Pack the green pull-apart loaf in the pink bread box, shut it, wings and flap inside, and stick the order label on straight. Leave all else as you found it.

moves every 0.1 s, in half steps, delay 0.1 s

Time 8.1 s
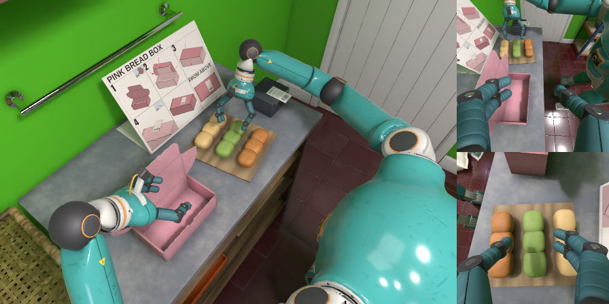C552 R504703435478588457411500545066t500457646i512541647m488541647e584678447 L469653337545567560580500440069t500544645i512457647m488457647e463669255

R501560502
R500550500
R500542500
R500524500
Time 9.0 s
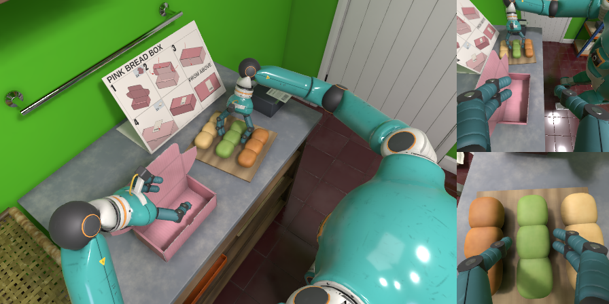C552 R504717435478588457411500545065t500458646i512540647m488540647e587685446 L469653337545567560580500440069t500544645i512457647m488457647e463669255

Rt500512500i500489500m500489500
Rt500504499i500497499m500496499
Rt500508498i500494499m500493499
Rt500510497i500492498m500491498
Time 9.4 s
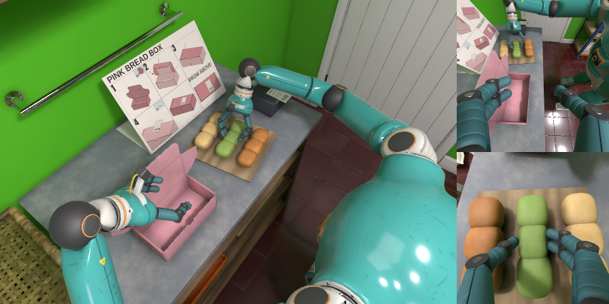C552 R503717435478588457411500545043t500469646i512529647m488530647e587685446 L469653337545567560580500440069t500544645i512457647m488457647e463669255

hold
Rt500508498
Rt500507499i500494499m500493499
Rt500506499i500495499m500495499
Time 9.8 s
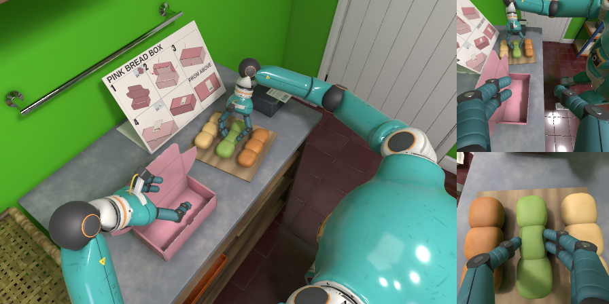C552 R503717435478588457411500545033t500474644i512524646m488525646e587685446 L469653337545567560580500440069t500544645i512457647m488457647e463669255

Rt500504500i500497500
R500492500t500502500i500499500m500497500
R500458500t500501500m500498500
R500420500500502500500i500499500
R505408496502506499500
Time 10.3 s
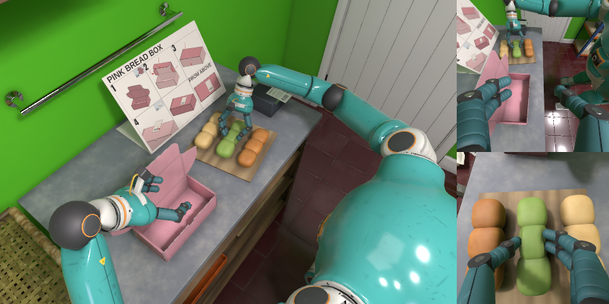C552 R504714435478588457411500545034t500473646i512524646m488526647e587683446 L469653337545567560580500440069t500544645i512457647m488457647e463669255

R510420493503512498500t500502499m500498499
R516434488506522495500t500501500m500498500
R519448485508528494500i500500501
R511470489505518496500
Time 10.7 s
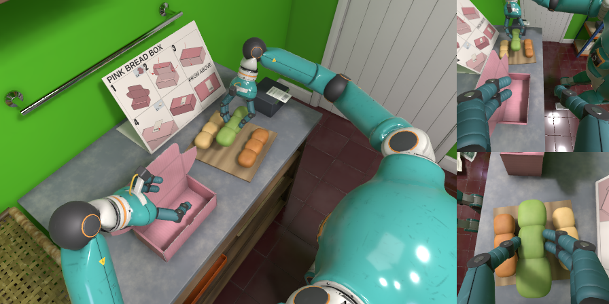C552 R505696434476589462416500554035t500472645i512524646m488526647e587675448 L469653337545567560580500440069t500544645i512457647m488457647e463669255

R505492496t500499500i500503500m500501500
hold
hold
hold
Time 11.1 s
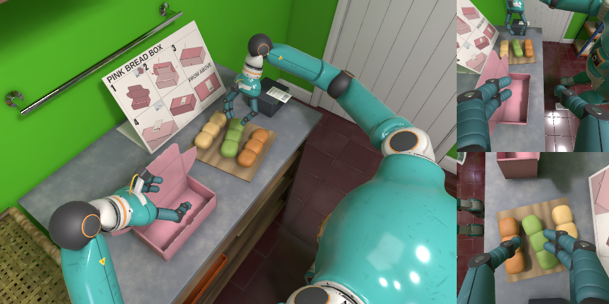C552 R507692433474590466420500560035t500473646i512525647m488525647e589673449 L469653337545567560580500440069t500544645i512457647m488457647e463669255

hold
hold
hold
hold
